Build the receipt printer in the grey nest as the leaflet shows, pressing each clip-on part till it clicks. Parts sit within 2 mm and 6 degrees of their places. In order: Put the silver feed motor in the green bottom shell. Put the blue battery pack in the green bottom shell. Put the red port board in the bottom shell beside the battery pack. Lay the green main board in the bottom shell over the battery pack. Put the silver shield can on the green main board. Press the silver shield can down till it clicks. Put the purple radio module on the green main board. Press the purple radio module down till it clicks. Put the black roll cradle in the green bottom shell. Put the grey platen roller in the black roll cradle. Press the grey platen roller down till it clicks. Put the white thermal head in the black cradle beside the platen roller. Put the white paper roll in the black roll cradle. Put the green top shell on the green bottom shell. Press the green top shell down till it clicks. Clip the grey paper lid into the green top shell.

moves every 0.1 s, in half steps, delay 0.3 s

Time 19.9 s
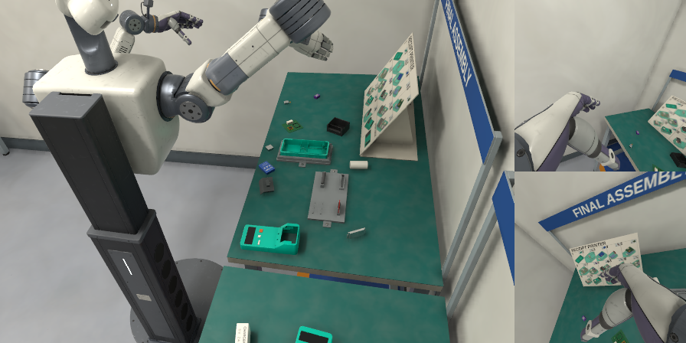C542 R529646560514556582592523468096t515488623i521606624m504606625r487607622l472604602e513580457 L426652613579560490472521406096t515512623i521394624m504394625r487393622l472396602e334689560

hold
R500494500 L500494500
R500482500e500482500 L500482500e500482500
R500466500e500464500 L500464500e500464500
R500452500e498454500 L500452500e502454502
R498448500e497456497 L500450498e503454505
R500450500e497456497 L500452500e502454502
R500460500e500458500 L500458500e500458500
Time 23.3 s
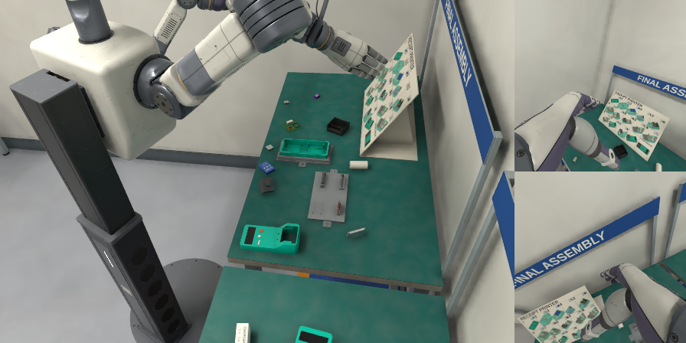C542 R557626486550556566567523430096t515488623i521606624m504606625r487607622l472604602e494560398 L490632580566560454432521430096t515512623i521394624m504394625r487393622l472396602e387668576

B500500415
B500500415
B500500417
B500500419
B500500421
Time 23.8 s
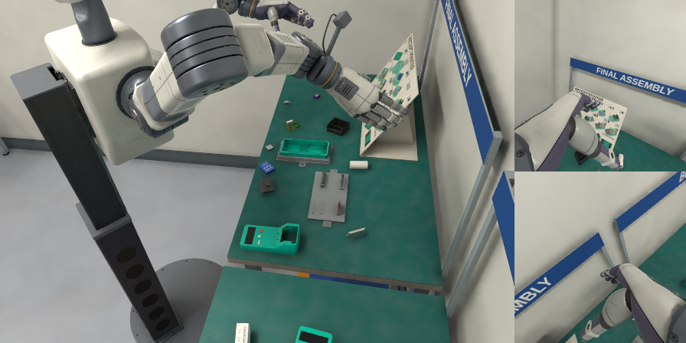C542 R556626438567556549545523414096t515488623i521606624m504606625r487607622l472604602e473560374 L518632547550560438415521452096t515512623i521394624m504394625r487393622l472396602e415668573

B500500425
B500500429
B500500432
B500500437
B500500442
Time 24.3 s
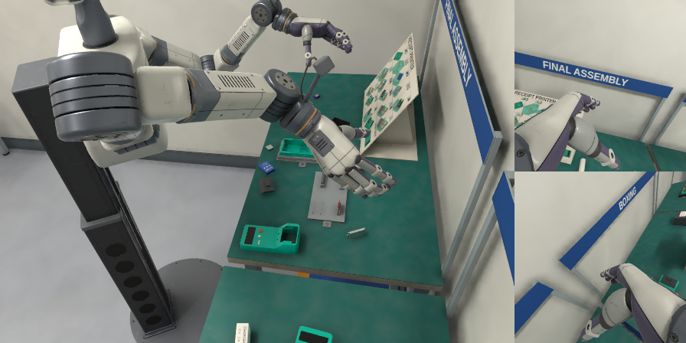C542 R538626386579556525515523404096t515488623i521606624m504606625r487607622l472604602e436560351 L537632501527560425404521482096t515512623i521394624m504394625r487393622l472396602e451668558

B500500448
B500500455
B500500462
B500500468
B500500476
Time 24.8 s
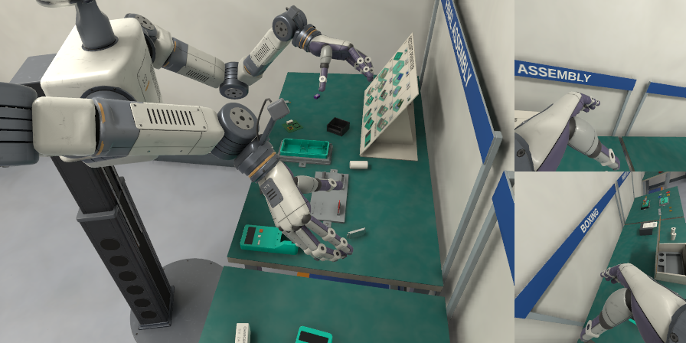C542 R519626357582556509495523403096t515488623i521606624m504606625r487607622l472604602e415560345 L541632470512560421402521502096t515512623i521394624m504394625r487393622l472396602e466668546

B500500483
B500500491
hold
hold
hold
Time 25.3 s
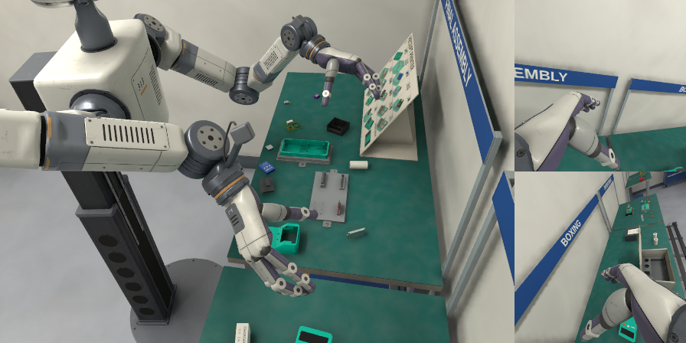C542 R506626343583556499484523404096t515488623i521606624m504606625r487607622l472604602e401560343 L541632453503560420403521513096t515512623i521394624m504394625r487393622l472396602e475668536

hold
hold
E501500
E512500
E534499
E564498
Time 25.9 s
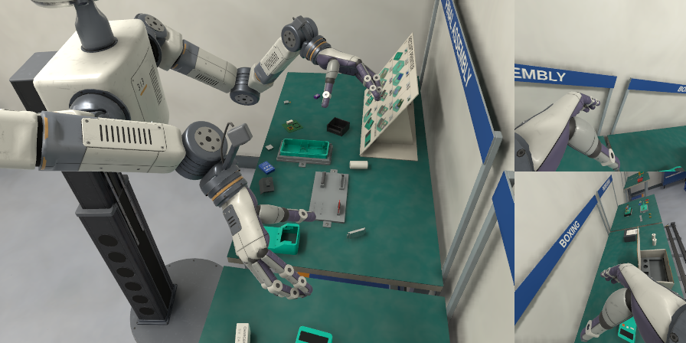C542 R506626343583556499483523404096t515488623i521606624m504606625r487607622l472604602e401560343 L541632453503560420403521513096t515512623i521394624m504394625r487393622l472396602e475668536

E595496
E623496
E644495
E658495
E662494
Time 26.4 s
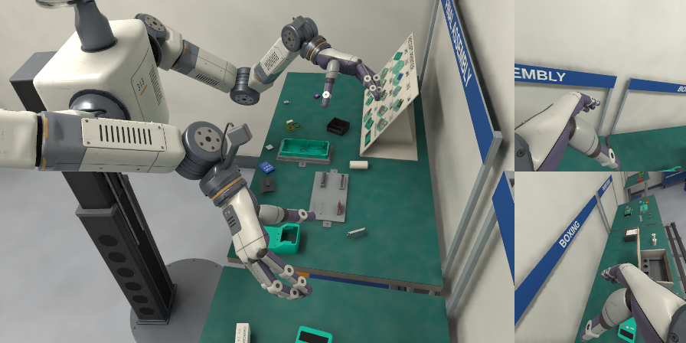C542 R506626343583556499483523404096t515488623i521606624m504606625r487607622l472604602e401560343 L541632453503560420403521513096t515512623i521394624m504394625r487393622l472396602e475668536

E659494
E647495
E628496
E600497
E568498
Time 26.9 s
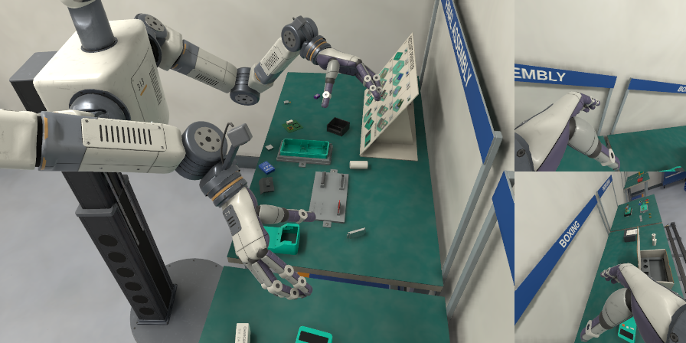C542 R506626343583556499483523404096t515488623i521606624m504606625r487607622l472604602e401560343 L541632453503560420403521513096t515512623i521394624m504394625r487393622l472396602e475668536

hold
hold
hold
hold
hold
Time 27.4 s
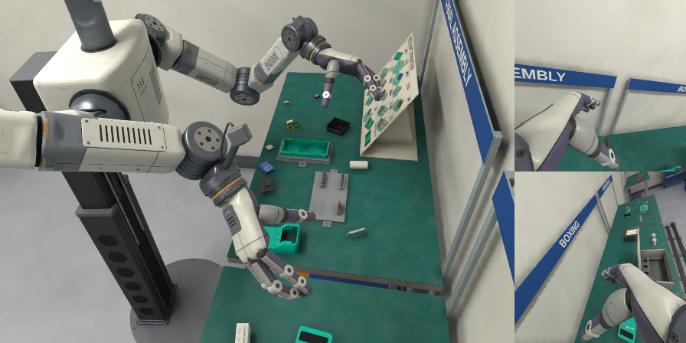C542 R506626343583556499483523404096t515488623i521606624m504606625r487607622l472604602e401560343 L541632453503560420403521513096t515512623i521394624m504394625r487393622l472396602e475668536

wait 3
Li498500500m500512501r500507501l500501500
Li496500500m500543488r500533498l502518507
Li495500500m501559464r502561474l505549500
Lm502544454r502555453l507563475
Li498500500m502520465r504531452l505544455
Lr502506471l503516461
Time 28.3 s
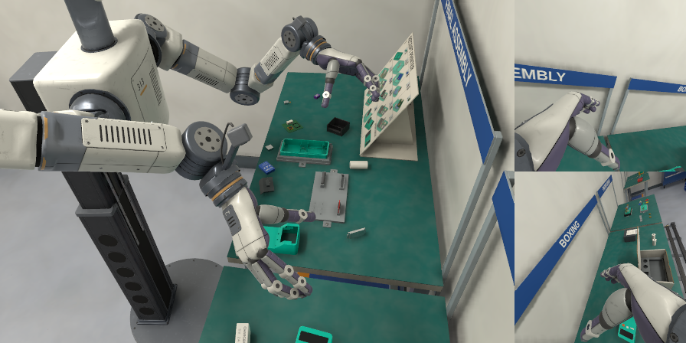C542 R506626343583556499483523404096t515488623i521606624m504606625r487607622l472604602e401560343 L541632453503560420403521513088t515512623i518395624m504424621r487415622l473406607e475668536

Lm501502493r500501488l501501481
Lm500501495r500500494l501500493
L498500504504498500500t500490501i500510501l501500495
L497498514512496498500t500488501i500511501l500499497
L492498525520492498500t500486501i500514501
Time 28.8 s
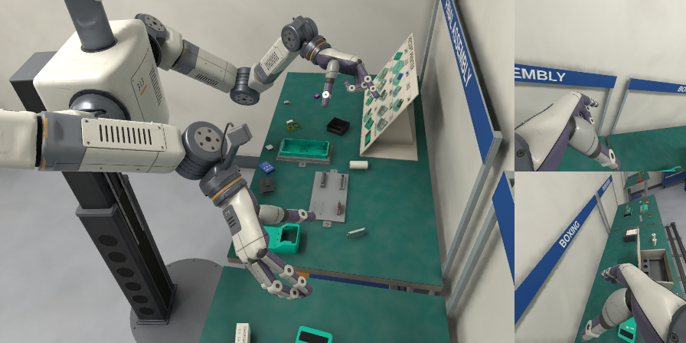C542 R506626343583556499483523404096t515488623i521606624m504606625r487607622l472604602e401560343 L541632453503560420403521513072t515512623i516395624m506456578r490459569l478461564e475668536

L490498535529488497500t500488500i500513500
L488498540534486496500t500487500i500513500
L488496545536484497500t500487500i500512500
L487498547534482496500t500488500i500512500
L486500550535480495500t500490500i500512500
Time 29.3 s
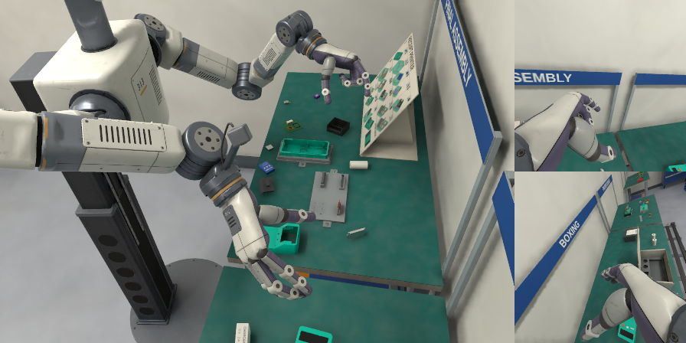C542 R506626343583556499483523404096t515488623i521606624m504606625r487607622l472604602e401560343 L540632458508570429403521510048t515497624i516411625m506457574r490460566l478461560e476665540

L484504556533478494500t500491500i500510500
L483504564532476496500t500492500i500504500
L481508574529474497500t500498499i500504499
L479510582528474496500t502480494i503522493m500500498r500500498l501500498
L478514592523470496500t500496499i500504499m500499500r500501500l501500500
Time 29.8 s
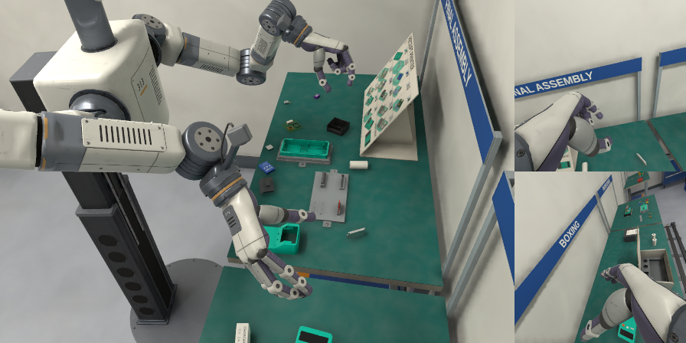C542 R506626343583556499483523404096t515488623i521606624m504606625r487607622l472604602e401560343 L536633475523589460403524498020t515479624i516431625m506457574r490460566l478461560e480655549

L476516601519468497500t501482495i501515495m500500498r500500498l500500498
L477518605515468500500t499508503i498488504m500500501r500500501l500500501
L475522609511468500500m500500501e455496568
L475524609507468499500
L478526608504468500500
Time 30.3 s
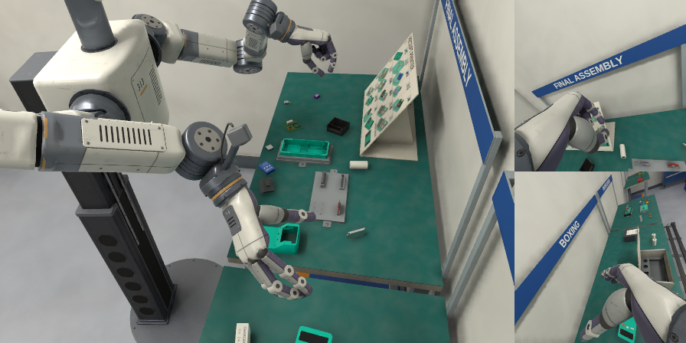C542 R506626343583556499483523404096t515488623i521606624m504606625r487607622l472604602e401560343 L531636500533593488407530478000t516463621i517445622m506457573r490460565l479461558e474654563

L478530608504468502500t500502500
L477534605502470501500
L477536603500470500500e420492565
L477538605500470500500
L477540605500470500500
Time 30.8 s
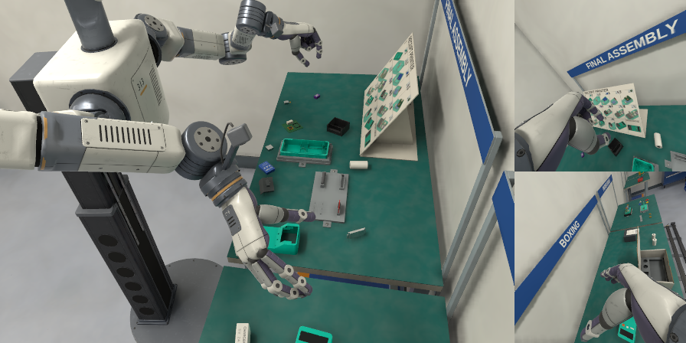C542 R506626343583556499484523404096t515488623i521606624m504606625r487607622l472604602e401560343 L524643529535594502417532453014t515474624i516433626m506456574r490460566l479461560e456654580

L477544603500470500500
L480546602500468500500
L479550599498468499500
L480556596498470499500e428464533
L479560593498470499500
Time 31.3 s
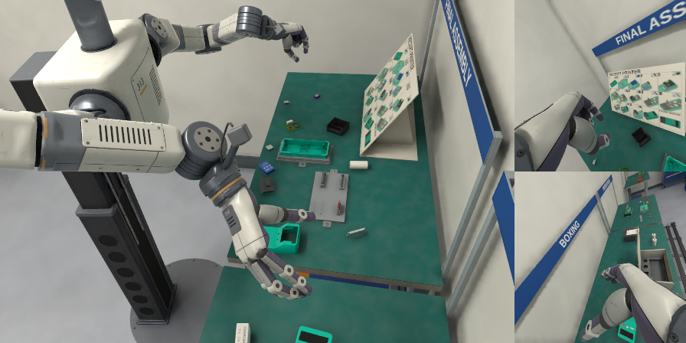C542 R506626343583556499484523404096t515488623i521606624m504606625r487607622l472604602e401560343 L518654558533594511433531432015t515474624i516433626m506456574r490460566l479461560e434649595

L480564591498470499500
L481568589496470498500
L482574586494470500500
L483580579493470501500
L485584574492470503500e480530490
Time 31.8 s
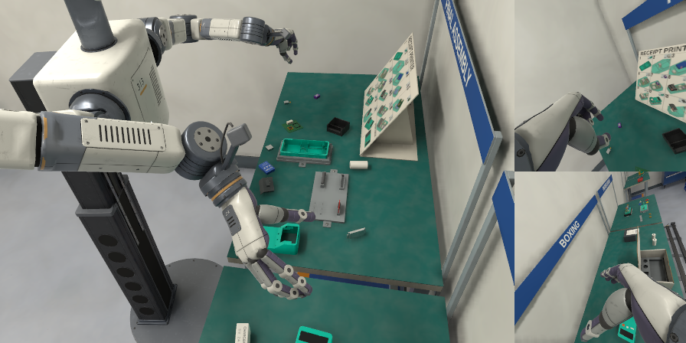C542 R506626343583556499484523404096t515488623i521606624m504606625r487607622l472604602e401560342 L513668581530594517453530417015t515474624i516433626m506456574r490460566l479461560e420643600

L487592570490470504500e490532487
L488596562487470505500e499538482
L490600552484472508500e510546476
L493602545482472512500e522550472
L497602533481472516500e537550468
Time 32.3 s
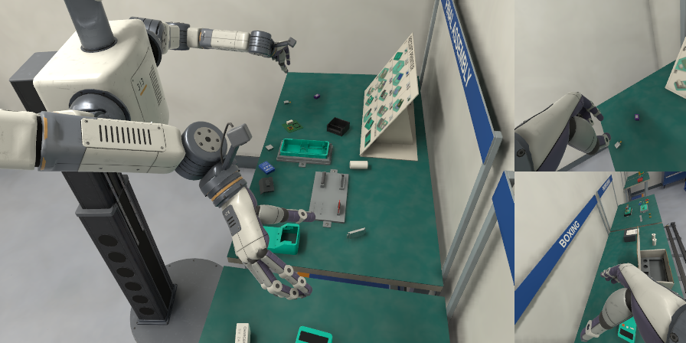C542 R506626343583556499483523404096t515488623i521606624m504606625r487607622l472604602e401560343 L509693604523596517480521404015t515474624i516433626m506456574r490460566l479461560e413652597

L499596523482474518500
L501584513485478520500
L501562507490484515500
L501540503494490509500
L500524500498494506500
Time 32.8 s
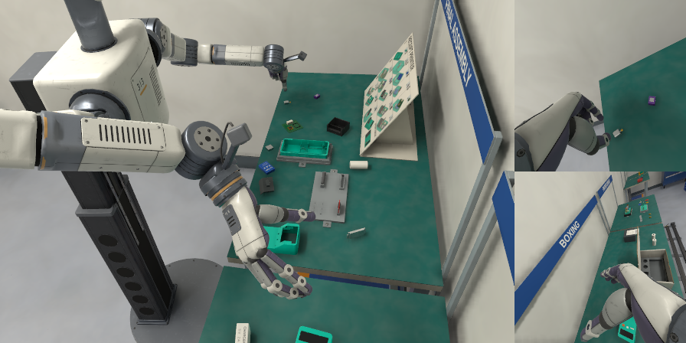C542 R506626343583556499483523404096t515488623i521606624m504606625r487607622l472604602e401560343 L507718613509600505501505400015t515474624i516433626m506456574r490460566l479461560e420663590

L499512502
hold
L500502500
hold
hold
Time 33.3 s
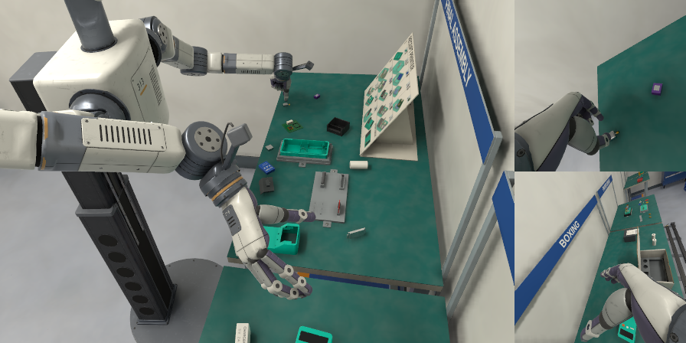C542 R506626343583556499483523404096t515488623i521606624m504606625r487607622l472604602e402560343 L507728614500600500510500401015t515474624i516433626m506456574r490460566l479461560e426668585

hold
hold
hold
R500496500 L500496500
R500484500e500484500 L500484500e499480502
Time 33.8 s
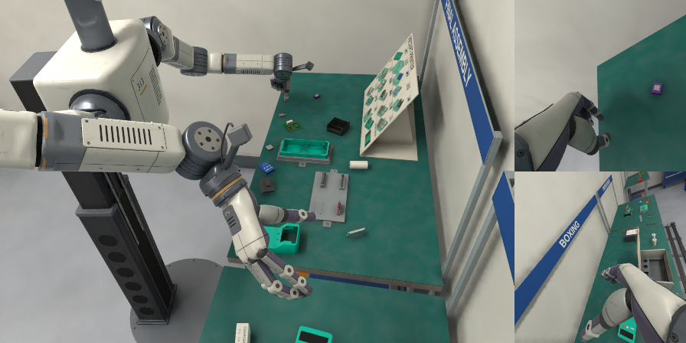C542 R506626343583556499483523404096t515488623i521606624m504606625r487607622l472604602e401560343 L507728613500600500510500400015t515474624i516433626m506456574r490460566l479461560e426668585

R500466500e500466500 L500466500e499462502
R500454500e500456500 L500454500e499454502
R500454500e499456502 L500452500e499456502
R500460500e500460500 L500460500e500460500
R500472500e503468497 L500472500e501468498
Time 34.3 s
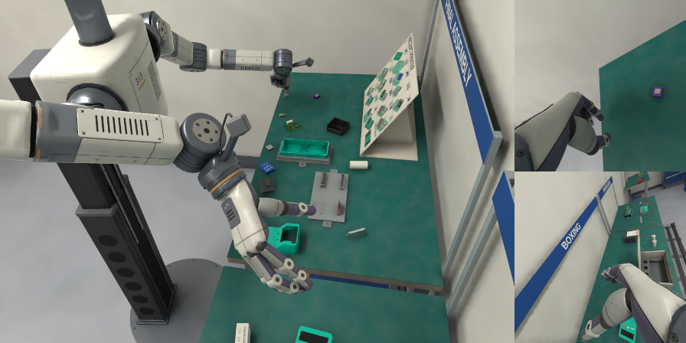C542 R506619343583556499483523404096t515488623i521606624m504606625r487607622l472604602e401554343 L507722613500600500510500400015t515474624i516433626m506456574r490460566l479461560e426661585

hold
hold
R500500500 L500500500
hold
hold
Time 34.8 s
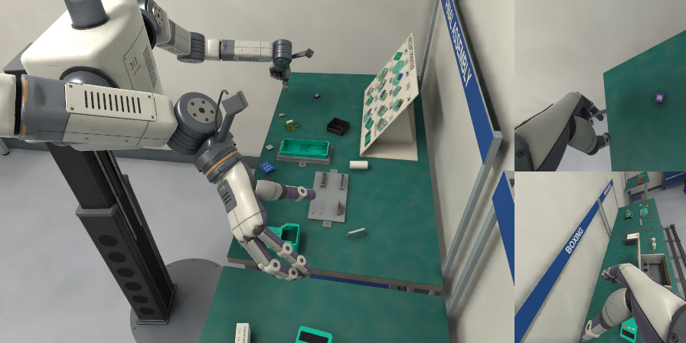C542 R506614343583556499483523404096t515488623i521606624m504606625r487607622l472604602e402548342 L507716613500600500510500400015t515474624i516433626m506456574r490460566l479461560e426655585

B500500498
B500500486
B500500468
B500500454
B500500449
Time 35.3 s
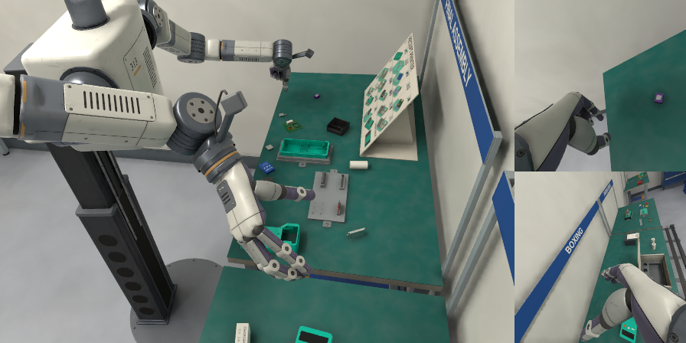C542 R504613342583556498482523404096t515488623i521606624m504606625r487607622l472604602e400548342 L509716612500600500508500400015t515474624i516433626m506456574r490460566l479461560e428655585

B500500457
B500500472
hold
hold
hold
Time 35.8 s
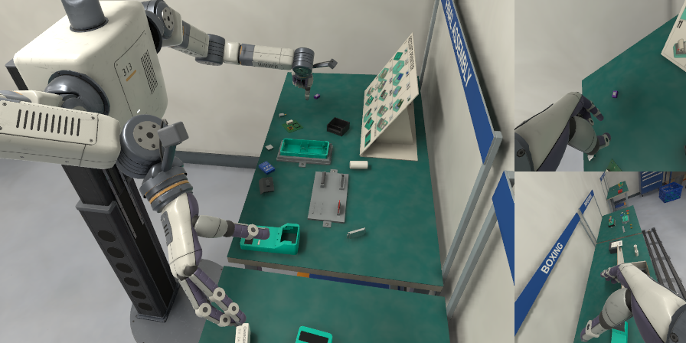C542 R484613325582556485468523408096t515488623i521606624m504606625r487607622l472604602e381548342 L530716592500600500493500400015t515474624i516433626m506456574r490460566l479461560e446655578

hold
hold
hold
hold
hold
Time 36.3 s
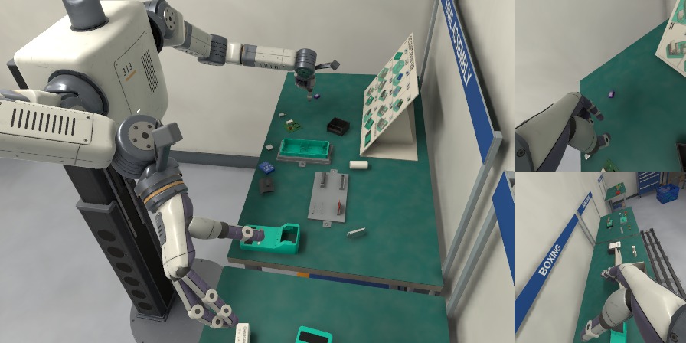C542 R484613326581556485468523408096t515488623i521606624m504606625r487607622l472604602e381548342 L530716592500600500493500400015t515474624i516433626m506456574r490460566l479461560e446655578

L490502500503498495500
L478500499509496488500
L458498497512492482500
L439498497512488482500
L421502497509484488500
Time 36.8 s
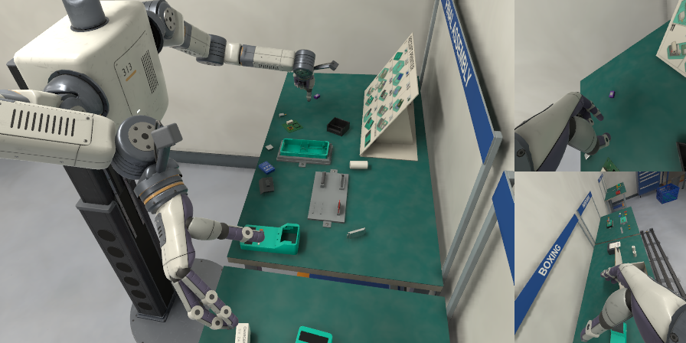C542 R484613326581556485468523408096t515488623i521606624m504606625r487607622l472604602e381548342 L528716592502600502494502400015t515474624i516433626m506456574r490460566l479461560e445655578

L414510499503482495500
L418526500496480501500e449498509
L430540501492480507500
L457546501489484514500
L481544502484490517500
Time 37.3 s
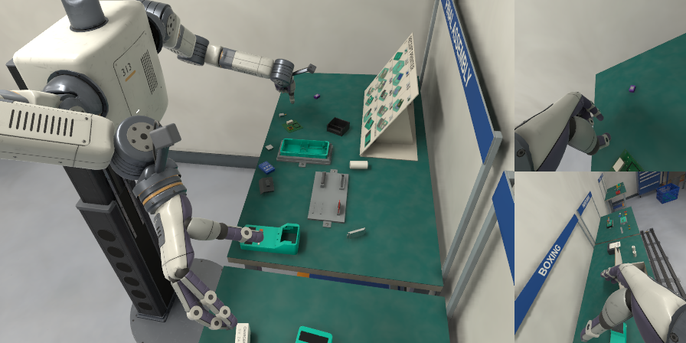C542 R484613326581556485468523408096t515488623i521606624m504606625r487607622l472604602e381548342 L508718592512599509510508401015t515474624i516433626m506456574r490460566l479461560e426655583

L496532501487494513500
L500520500494498509500
L500512500
hold
hold
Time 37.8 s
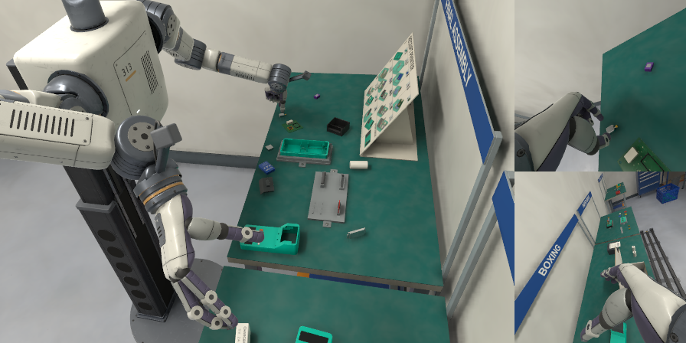C542 R484613326581556485468523408096t515488623i521606624m504606625r487607622l472604602e381548342 L502728592501600500518500402015t515474624i516433626m506456574r490460566l479461560e426658580

L500500500
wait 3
L500502500
L500506500498498500500
L500510500
L500510500
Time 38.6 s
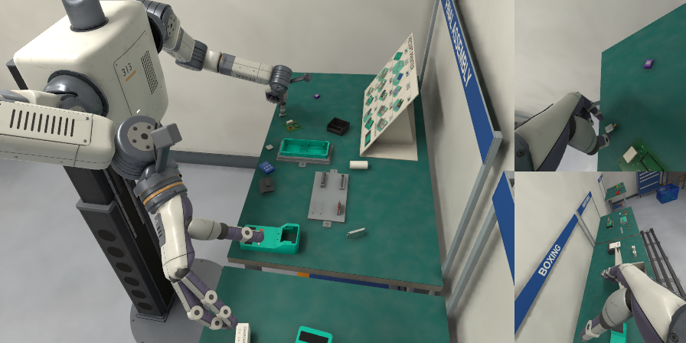C542 R484613326581556485468523408096t515488623i521606624m504606625r487607622l472604602e381548342 L502728592500600500518500402015t515474624i516433626m506456574r490460566l479461560e427658580

L500510500
L500510500
L500510500
L500510500
L500510500
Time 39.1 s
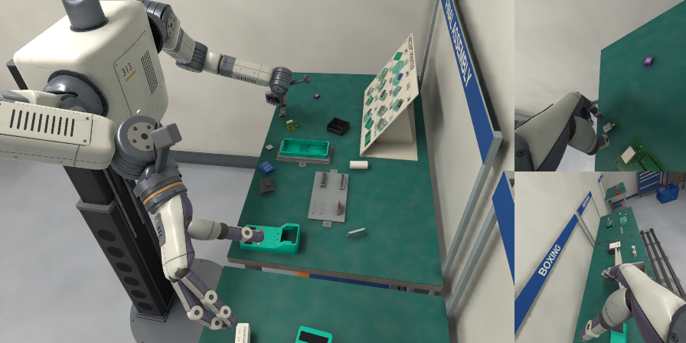C542 R484613326581556485468523408096t515488623i521606624m504606625r487607622l472604602e381548342 L502731592500600499519499402015t515474624i516433626m506456574r490460566l479461560e427660579

L502510500
L502510500
L500510500
L498510500
L500510500
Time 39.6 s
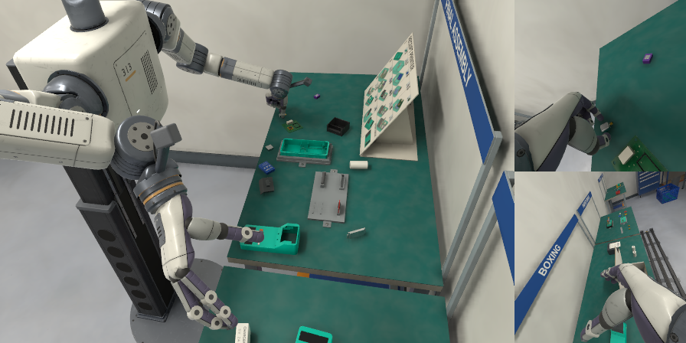C542 R484613326581556485468523408096t515488623i521606624m504606625r487607622l472604602e381548342 L502734592500600499519499402015t515474624i516433626m506456574r490460566l479461560e428661577

L500500500i499499500
hold
hold
hold
hold
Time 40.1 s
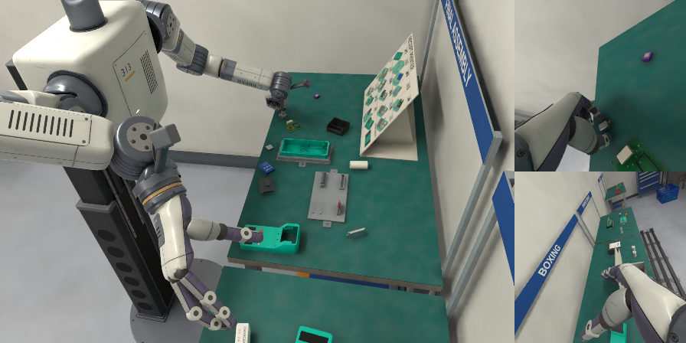C542 R484613326581556485468523408096t515488623i521606624m504606625r487607622l472604602e381548342 L501735591500600500519500402015t515474624i515433626m506456574r490460566l479461560e428661577

hold
Lt500499500i500502500
Lt500496500i501506500
hold
Lt500496500i501506500
Lt500496500i500505500
hold
Lt500497500
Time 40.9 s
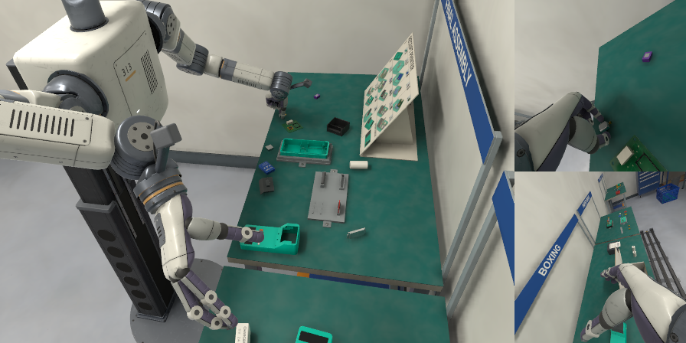C542 R484613326581556485468523408096t515488623i521606624m504606625r487607622l472604602e381548342 L502735592500600500519500402010t515471624i516436626m506456574r490460566l479461560e427661577

Lt500499500i501504499
Lt500495498i501509497m500500498r500500498l500500498
Lt501493498i502510497m500500497r500500497l501500497
Lt501492497m500500497
Lt500491498m500500497r500500497l501499497
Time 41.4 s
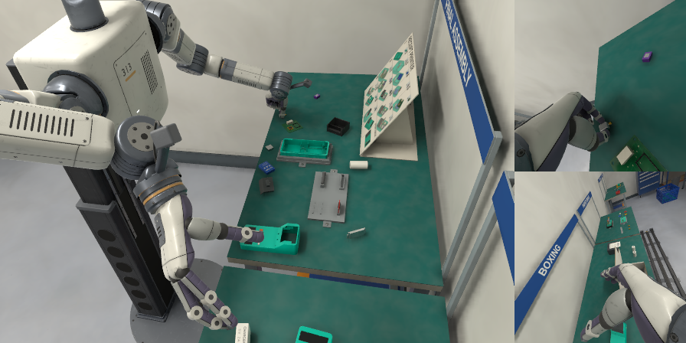C542 R484613326581556485468523408096t515488623i521606624m504606625r487607622l472604602e381548342 L502735592500600500519500402005t515468624i516440626m506456574r490460566l479461560e427661577

Lt501491498m500500497r500500497
Lm500500497l500500498
Lm500500497r500500497l500500498
hold
Lm500500497r500499497l500499498
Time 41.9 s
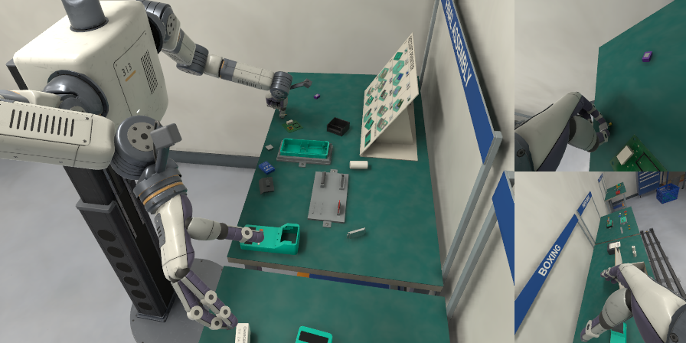C542 R484613326581556485468523408096t515488623i521606624m504606625r487607622l472604602e381548342 L502735592500600499519499402004t515468624i517442626m506456570r490460561l479460556e427661577

hold
L500494500502502498500m500500497l500499498
L500484498505504497500
L499476494510510490500m500499498r500499499
L500472490516520483500
L500474482520526482500
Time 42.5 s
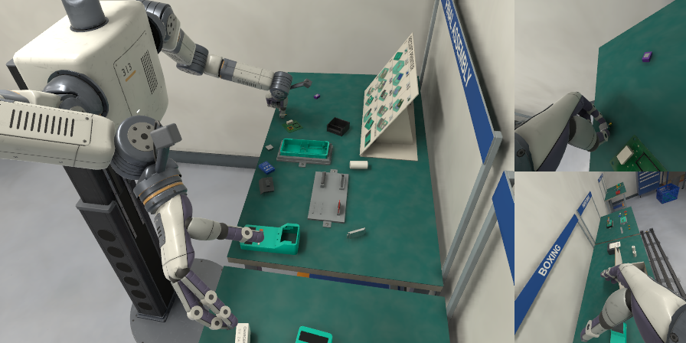C542 R484613326581556485468523408096t515488623i521606624m504606625r487607622l472604602e381548342 L502734592501600501518500402004t515468624i517442626m506456564r490459557l478459552e427661578

L501474476520528484500t502492498r499499499l500499499
L505474470517532487500
L507478467517534489500
L508482463514534493500e495480515
L509482459513536497500
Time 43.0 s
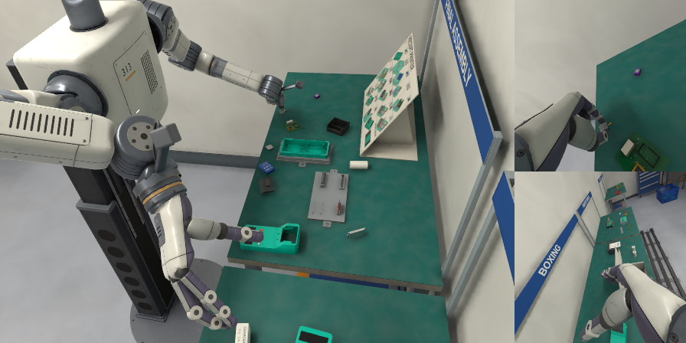C542 R484613326581556485468523408096t515488623i521606624m504606625r487607622l472604602e381548342 L502727588516598514498515401004t516468624i517442626m506455563r490458556l478458551e419656582

L511482457511536498500
L511486457510538500500
L512488456510538502500
L512490456507538504500
L512490456507538506500e515476516
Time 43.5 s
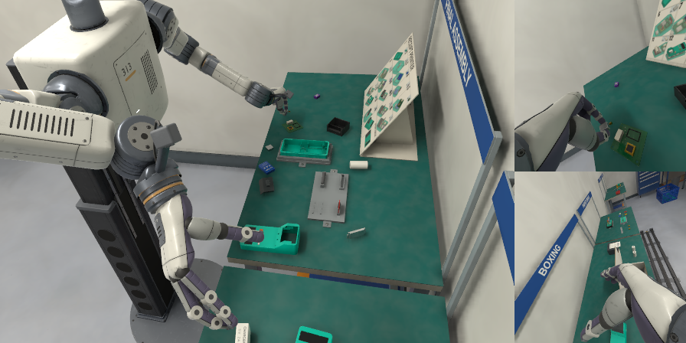C542 R484613326581556485468523408096t515488623i521606624m504606625r487607622l472604602e381548342 L505722578525595519471526408004t516468624i517442626m506455563r490458556l478458551e419652585

L512492456507538506500e517476516
L514494454505538503500e516480512
L514496456505538503500
L512496456507538504500
L512496454507538504500
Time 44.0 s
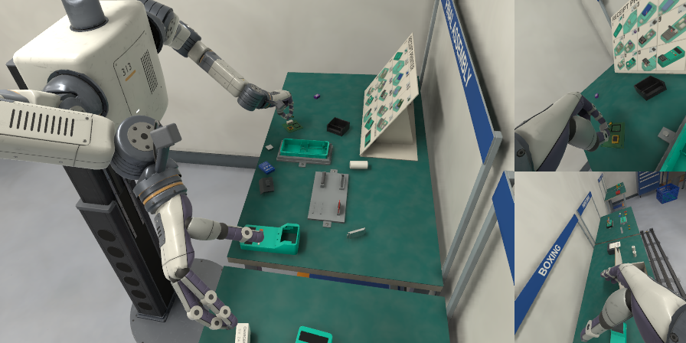C542 R484613326581556485468523408096t515488623i521606624m504606625r487607622l472604602e381548342 L509719566528594517440531427004t516468624i517442626m506455563r490458556l478458551e421647588

L512498454507538506500
L514500456507538506500
L514502456505538505500
L514502456505538507500
L514502456504538509500
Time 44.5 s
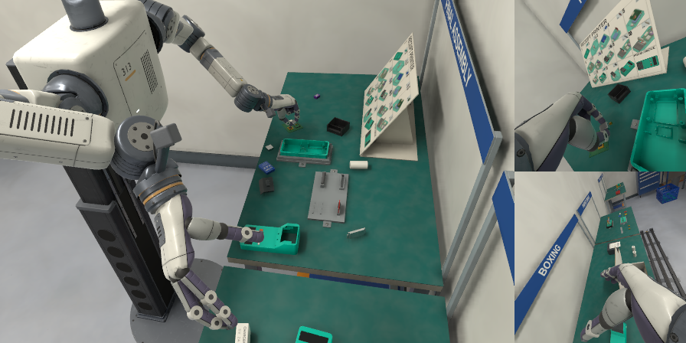C542 R484613326581556485468523408096t515488623i521606624m504606625r487607622l472604602e381548342 L512718553530595513415532457004t516468624i517442626m506455563r490458556l478458551e426643590

L513504458501536513500
L515506458500536516500
L515508462500534518500
L514512466499532522500
L513516470498530526500
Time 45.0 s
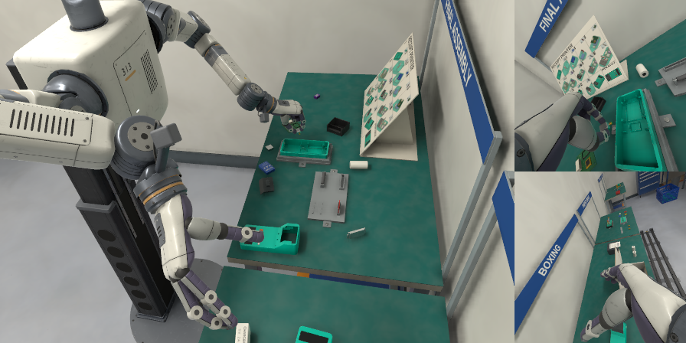C542 R484613326581556485468523408096t515488623i521606624m504606625r487607622l472604602e381548342 L516719542526596507404526487004t516468624i517442626m506455563r490458556l478458551e431641591

L511520478497526524500
L508526483497520522500
L504528491497512516500
L501526496498506508500
L500520500
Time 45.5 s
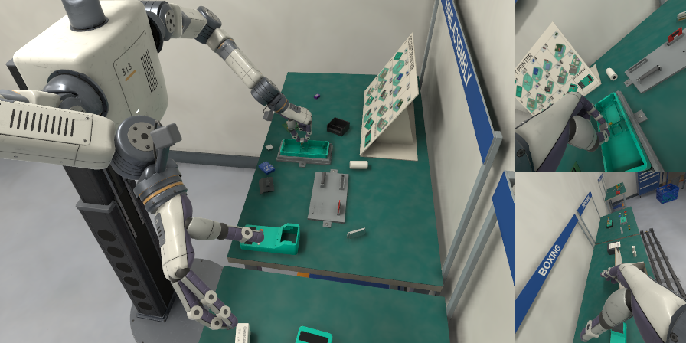C542 R484613326581556485468523408096t515488623i521606624m504606625r487607622l472604602e381548342 L518724533505600501402504517004t516468624i517442626m506455563r490458556l478458551e443638590

L500512500
hold
hold
hold
hold
